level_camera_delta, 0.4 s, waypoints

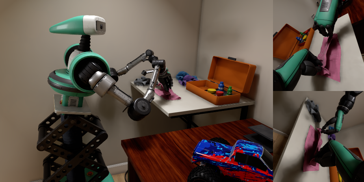R 195 435 1398, 37 93 1, 8 -4 100, 0, tips 14 40 125, 21 49 125, 4 46 125, -13 47 122, -27 49 110. L 181 434 1558, 5 100 2, -79 3 61, 0, tips 14 -42 125, 22 -53 127, 4 -47 124, -13 -47 122, -27 -49 109. Base. Camera 498, 0 31 95, 100 -1 0

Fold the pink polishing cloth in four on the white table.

R536469507501497500501t502509497i499495498m500499499r500501500l500500500 L524480505503506492501t503484494i498512496m500502499r500499500l500499500 B500500500
